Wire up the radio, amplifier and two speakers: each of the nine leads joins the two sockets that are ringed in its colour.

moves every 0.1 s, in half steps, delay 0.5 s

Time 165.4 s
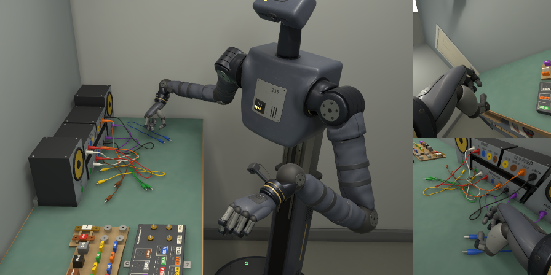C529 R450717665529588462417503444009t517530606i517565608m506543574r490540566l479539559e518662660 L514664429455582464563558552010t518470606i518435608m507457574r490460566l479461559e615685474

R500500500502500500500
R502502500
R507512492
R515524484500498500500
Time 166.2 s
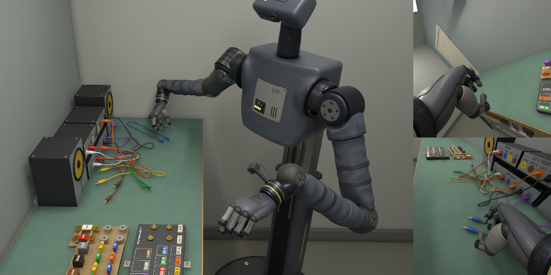C529 R454720671535588467431500428009t517530606i517565608m506543574r490540566l479539559e511659661 L514664429456582464563557552010t518470606i518435608m507457574r490460566l479461559e615685474

R503518497
hold
hold
hold
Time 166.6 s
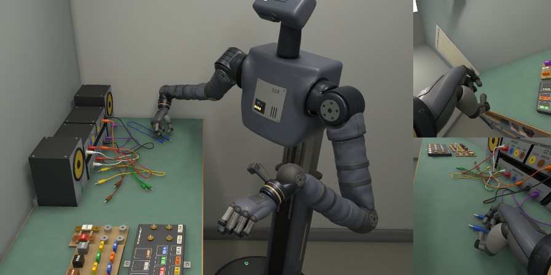C529 R458728668536587467432500426009t517530606i517565608m506543574r490540566l479539559e513663658 L515664429456582464563557552010t518470606i518435608m507457574r490460566l479461559e615685474

hold
hold
hold
hold
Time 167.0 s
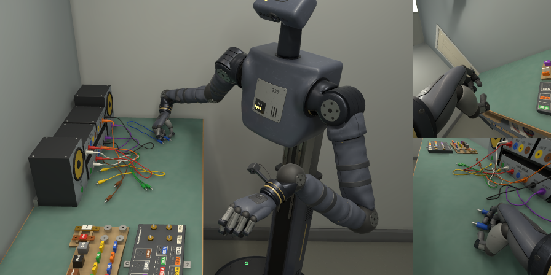C529 R459730667535588467432500426009t518530606i518564608m506543574r490540566l479539559e513664658 L515664429455582464563558552010t518470606i518435608m507457574r490460566l479461559e615685474

Rt500499501
hold
Ri500501501
hold
R500506498t500505501i501496501
R497506497
R497506495i500495500
Ri500495500
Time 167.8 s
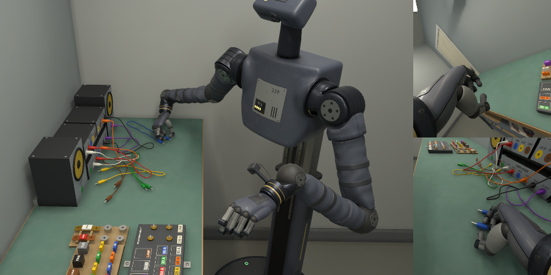C529 R459730667535588467432500426009t518529606i518564607m506543574r490540566l479539559e513664658 L515664429456582464563557552010t518470606i518435608m507457574r490460566l479461559e615685474

Ri500495500
R500506498t499503499i501495500
Rt499500499i500498499
Rt499507496i501493496m500500499r500501498l500500499
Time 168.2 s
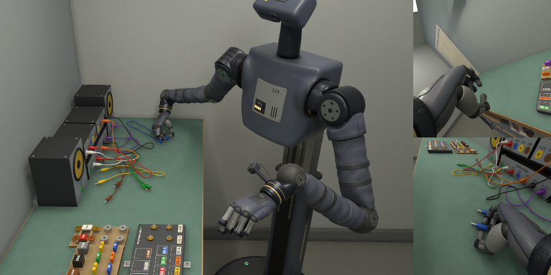C529 R458730667536588467432500426006t519532607i519561608m506543574r490540566l479539559e513664657 L515664429455582464563558552010t518470606i518435608m507457574r490460566l479461559e615685474

R502498500t500514492i502487492m500500497r500500497l500500497
R502476500t501518491i503484491r500500497
R497454497500506500500t501514493i502487493m500500497r500500497l501500497
R488448484502526500500t501509495i500491495m500500497r500500497
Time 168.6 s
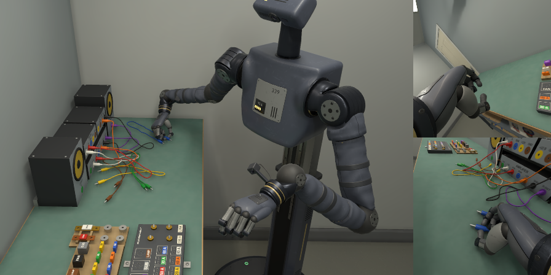C529 R458730666535588467432500426003t519533607i519558608m506543574r490540566l479539559e513664657 L515664429455582464563557552010t518470606i518435608m507457574r490460566l479461559e615685474

R480456474502544500500t501507496i501493496m500500497r500500497l501501498
R472474467502556500500t501508496i502492496m500500497r500500497l500500498
R467492462502564500500t501510495i501491495m500500497l500500498
R467500460502566500500t501509495i501492495m500500497r500501497l500500498
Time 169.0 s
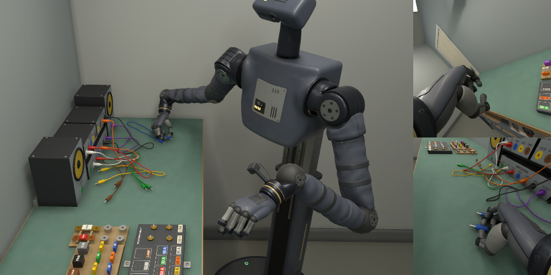C529 R458729666536587467432500426001t518534606i521556607m506543571r490540563l479539557e514664658 L514664429456582464563557552010t518470606i518435608m507457574r490460566l479461559e615685474

R467500460502566498500t501510494i501490494m500500497l500501498
R467498460502566498500t501511494m500501498
R468498458502564498500t501510495m500501498r499501499l500501499
R468498458502564498500t501512494i502489493m500501499l500501499e529540433
